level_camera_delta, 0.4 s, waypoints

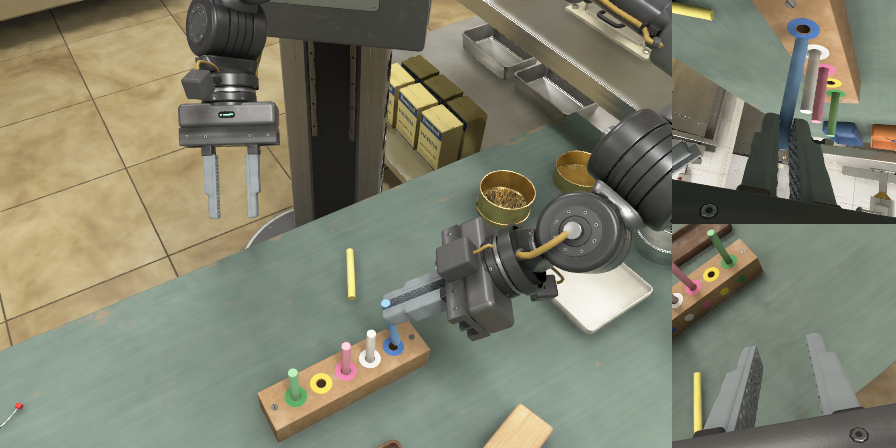R -125 534 495, 2 71 -70, -100 1 -3, 34. L 61 557 370, -78 63 4, -6 0 -100, 9. Camera 674, -1 75 66, 100 1 0

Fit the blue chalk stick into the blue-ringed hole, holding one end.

R500500500 L499508500500500500499
